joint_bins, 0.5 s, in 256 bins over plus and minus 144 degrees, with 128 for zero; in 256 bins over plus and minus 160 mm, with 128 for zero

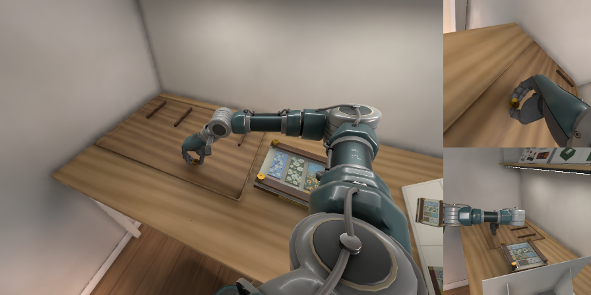R joints 69 71 -84 108 80 -43 0, 518 -237 33, -1 0 -100, 80 60 0, 20, tips 15 28 125, 24 62 126, 7 63 125, -10 40 66, -21 39 60. Torso joints 635. Base. Head -38 46. Camera 117 -54 557, 55 -42 -72, -61 -79 0

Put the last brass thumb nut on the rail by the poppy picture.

131 137 133 131 143 121 111 10 129 130 128 127 127 128 128 126 127 128 128 124 129 129 124 128 128 128 128 128 128
